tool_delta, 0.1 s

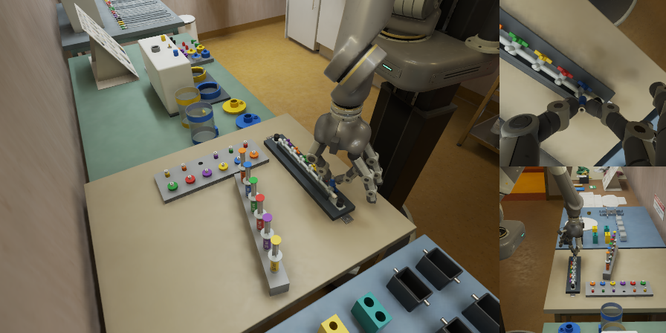R 185 508 477, 4 100 -1, 88 -4 -47, 7, tips 0 -17 175, 30 97 176, 0 14 177, -30 94 176. Base. Camera 599, -3 70 71, 100 4 0

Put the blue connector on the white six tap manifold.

R500499501502499501493t500506498i500500500m500490496r500500500 B500500500
